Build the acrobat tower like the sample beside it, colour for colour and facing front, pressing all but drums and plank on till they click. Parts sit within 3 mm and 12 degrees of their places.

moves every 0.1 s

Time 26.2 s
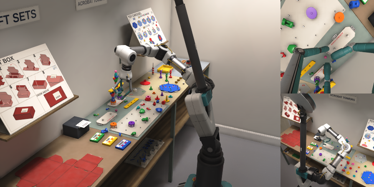C524 R469714711484598507406482528008t500500699i514508646m487508646e537654774

R443539523498516504500
R443539522498515504500
R443540522499514504500
R443540522499513504500
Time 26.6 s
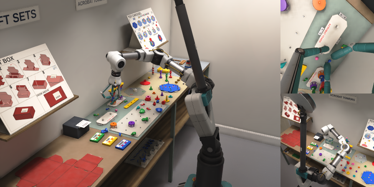C524 R451726718482598508412480543008t500500699i514508646m487508646e531662772

R443540522499511503500
R445540521499509503500
R450537518499507503500
R457533516500505502500
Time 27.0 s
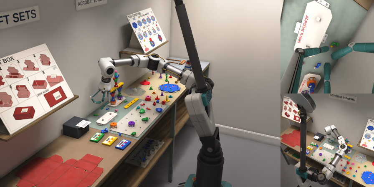C524 R435738725481598508417479552008t500500699i514508646m487508646e525670768

R466525512500503502500
R475518508
R485511504
hold
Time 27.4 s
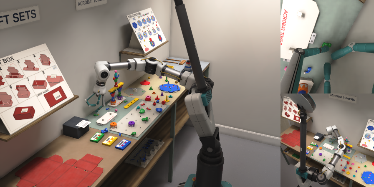C524 R427744728480598508418479553008t500500699i514508646m487508646e521675763

R498501500
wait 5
R501498500
hold
hold
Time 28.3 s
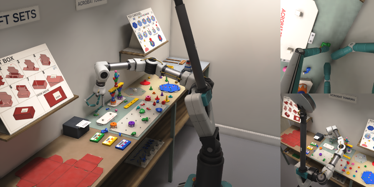C524 R426744728479597509418478553008t500500699i514508646m487508646e521676763

hold
R501499500499500502500
R502500501498500503500
R502500502497500505500
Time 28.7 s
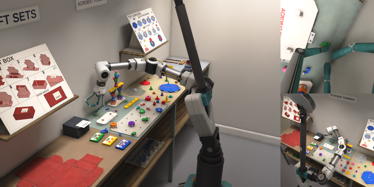C524 R427744728478597507418477553008t500500699i514508646m487508646e522676765

R503500503496500506500
R503501503496499506500
R503501503496499507500
R502501503496499507500
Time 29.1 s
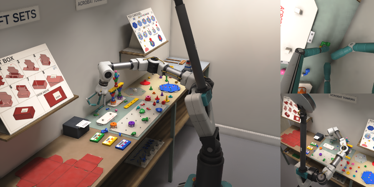C524 R427745729471596503420474554008t500500699i514508646m487508646e525677770

R502501503496500507500
R502501503496500506500
R503501503496499506500
R503501503496499506500
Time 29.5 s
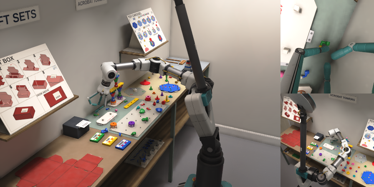C524 R427745730465594499421471554008t500500699i514508646m487508646e529679776

R503502502496499507500
R502504502496499506500
R502507501497500505500
R501510501498500503500
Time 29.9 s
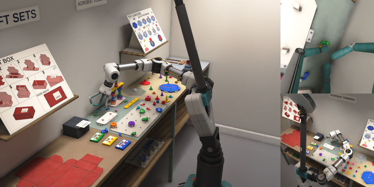C524 R427747731459591495423468555008t500500699i514508646m487508646e532681781

R501510499
R501507496
R501504493
R501501489
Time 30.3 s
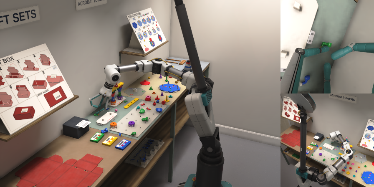C524 R427749730458591495423468555008t500500699i514508646m487508646e533682782

R501500487
R501499486
R502499485
R502498485
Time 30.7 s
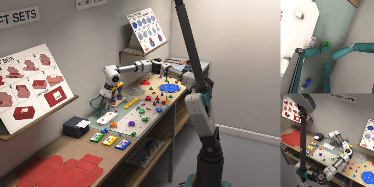C524 R427750726458591495423468555008t500500699i514508646m487508646e531682780

R501498484
R501498485
R501499485
R501499486
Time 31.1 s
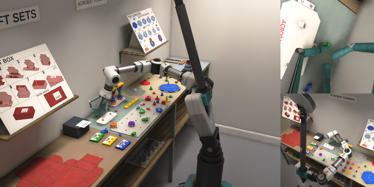C524 R427749722458591495423468555008t500500699i514508646m487508646e530682778

R501498487
R501492491
R501486494
R501481497
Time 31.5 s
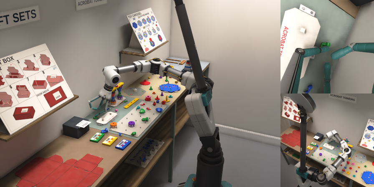C524 R427747720458591495423468555008t500500699i514508646m487508646e529681777

R501480498
R500484499
hold
hold
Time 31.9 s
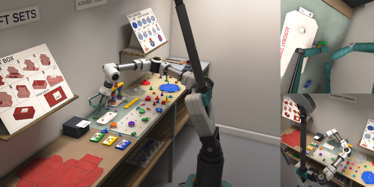C524 R427743720458591495423468555008t500500699i514508646m487508646e529679777

hold
hold
R505492500500501500500
R511486503499503500500
R519480508499508500500
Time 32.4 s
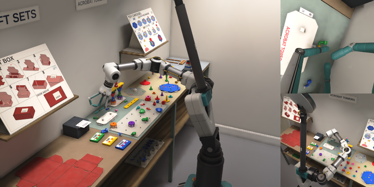C524 R428742720458591495424468556008t500500699i514508646m487508646e530678777

R526479514498514499500
R531482520498519499500
R533485524497523499500
R534489526497525499500
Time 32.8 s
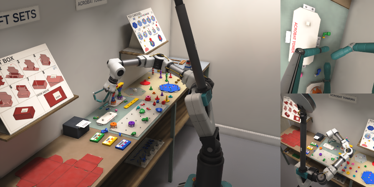C524 R436736725458591500434470569008t500500699i514508646m487508646e535674782

R534492526497526499500
R533496526497527500500
R532498526498527500500
R531499526498527501500e520492514
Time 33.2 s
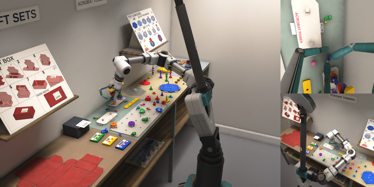C524 R446735734459591508456473585008t500500699i514508646m487508646e542671788

R530500526498527502500e520494514
R530501526498527502500e520495514
R530502526497527503500e520497514
R530503526498527503500
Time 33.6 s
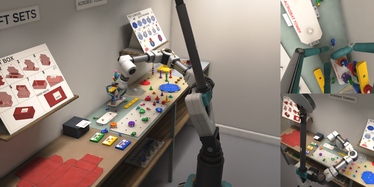C524 R455735743461590517482474595008t500500699i514508646m487508646e549668792

R529503526498527504500
R529503526498527505500
R529504526498527506500
R529505527498526506500
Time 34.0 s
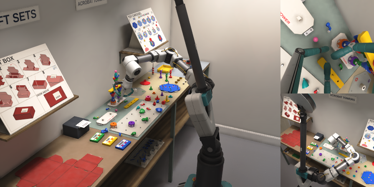C524 R464736752462589526511477597008t500500699i514508646m487508646e555668796

R529505527498526507500
R528505527498526507500
R528506527499526508500
R527507528499526508500
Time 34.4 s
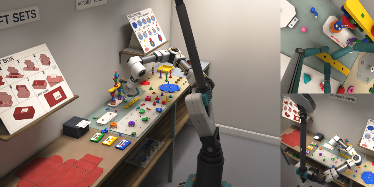C524 R473738761464587534538481590008t500500699i514508646m487508646e561669800

R527508528499525509500e522505512
R525509527499523509500
R521510525499521508500
R515511522499517506500
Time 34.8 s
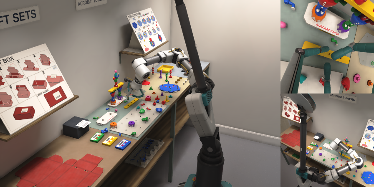C524 R481741770465584542561487578008t500500699i514508646m487508646e568671803

R510512518499513505500
R506510512
hold
hold
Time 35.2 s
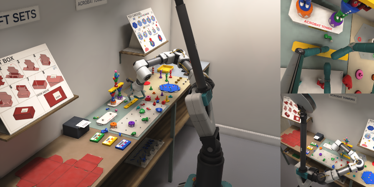C524 R483744775466583545570490571008t500500699i514508646m487508646e570673805

hold
hold
hold
R496500501
R492503503
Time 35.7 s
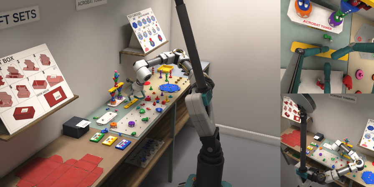C524 R483745776466583545570490571008t500500699i514508646m487508646e570673805

R491507503
R493511502
R496511501501500500500
R499510500
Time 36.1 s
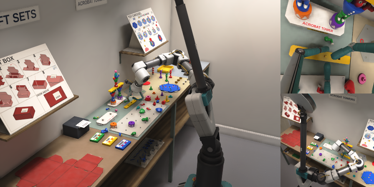C524 R481748777466583545570490571008t500500699i514508646m487508646e569675805

R503507498
R506503495
R510500493500500500500
R512499492
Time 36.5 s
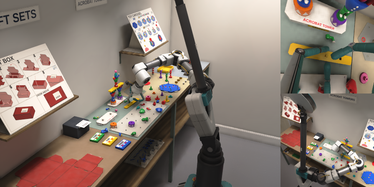C524 R482750776467583545570489571008t500500699i514508646m487508646e569675805

R513499492
R512498493
R509492494
R505486496
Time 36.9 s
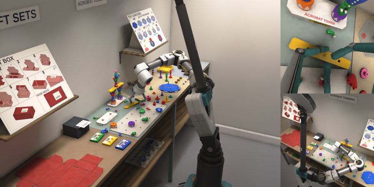C524 R486749774466583545570490571008t500500699i514508646m487508646e570675805

R503481498e506490500
R501479499e504492499
R501484499e504494500
Re502498500
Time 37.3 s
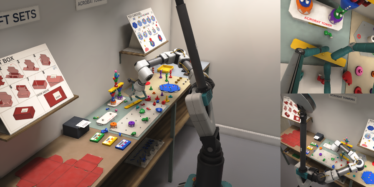C524 R486744774467583545570490571008t500500699i514508646m487508646e571672805

hold
hold
hold
hold
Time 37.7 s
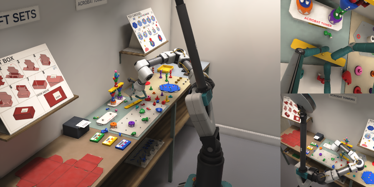C524 R486743774467583545570490571008t500500699i514508646m487508646e571672805

hold
R498498501499499501500
R495498504497499502500
R491498507494498504500
R489499509493498505500
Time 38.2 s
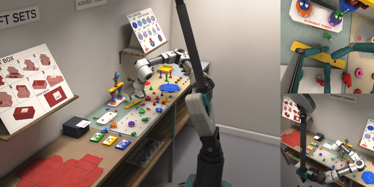C524 R484743775464584542569494572008t500500699i514508646m487508646e573673806

R487500511492497506500
R487500512491497507500
R486500513491496507500
R486499512491496508500
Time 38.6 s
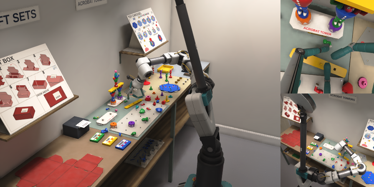C524 R479744779458584533567505574008t500500699i514508646m487508646e579677809

R486500512491496508500
R486502512491497508500
R488506511493497506500
R491510508495498505500
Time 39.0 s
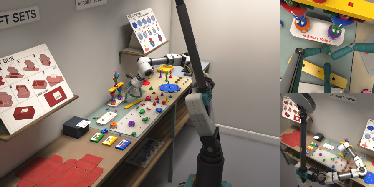C524 R475745782451584524564516576008t500500699i514508646m487508646e586681811

R495512505
R498512501
R502508497
R506505494
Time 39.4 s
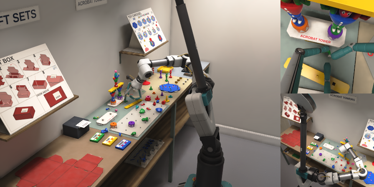C524 R474749783449583522563519576008t500500699i514508646m487508646e588683812

R509501491
R511500490
R511500490
R511499491e506499501
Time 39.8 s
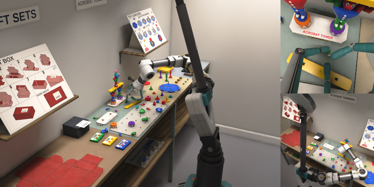C524 R477749780448583522563519576008t500500699i514508646m487508646e589684812

R508493493e504496500
R505486495
R502480497
R501479498
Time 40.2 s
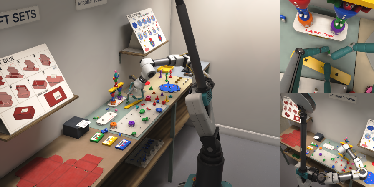C524 R478745779449583522563519576008t500500699i514508646m487508646e590682812

R500483499
hold
hold
hold
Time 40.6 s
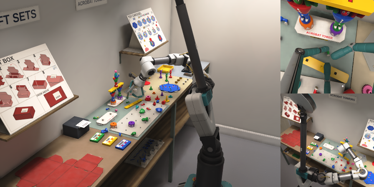C524 R478742779449583522563519576008t500500699i514508646m487508646e590681812

hold
R506494495499500500500
R512489491498500498500
R523485484496499496500
R533484476495499493500
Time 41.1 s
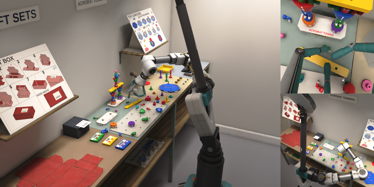C524 R482740776450584520563519575008t500500699i514508646m487508646e591680812

R544486468492499490500
R551489461490498487500e512495500
R556493457488498484500e511495500
R556496455487498483500
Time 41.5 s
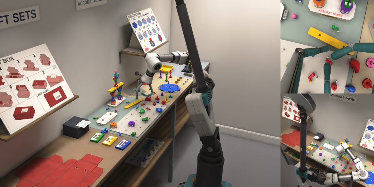C524 R498737764461592510564519575008t500500699i514508646m487508646e595679812

R553502457488498484500
R546507461489499486500
R534512470491499489500
R522515479494499492500
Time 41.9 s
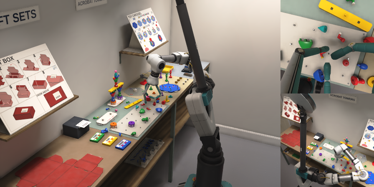C524 R512740753474597499566518573008t500500699i514508646m487508646e596679812

R511512488
R505508493
R502502496499500499500
hold
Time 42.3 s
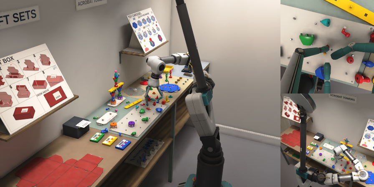C524 R514743750477597497566518573008t500500699i514508646m487508646e595680812

hold
hold
R498502503
R496505507
R495509509501500499500
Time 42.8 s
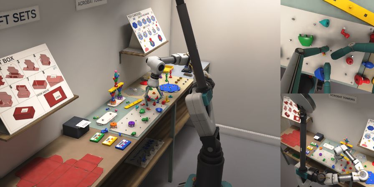C524 R513744752477597497566518573008t500500699i514508646m487508646e596681812

R496512508
R497512504
R499511501
R501508497
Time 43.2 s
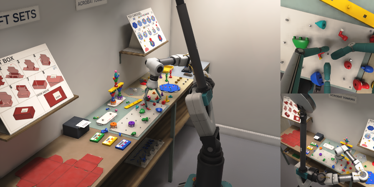C524 R512748753478598497566517573008t500500699i514508646m487508646e595682813

R504504493
R505501490
R506499488e502497501
R506499487
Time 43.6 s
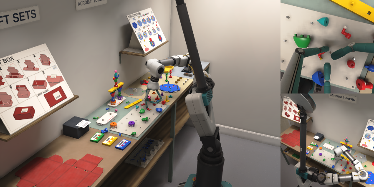C524 R514749751478598497566517573008t500500699i514508646m487508646e595683813

R507499486
R507499487
R506498488
R505492491
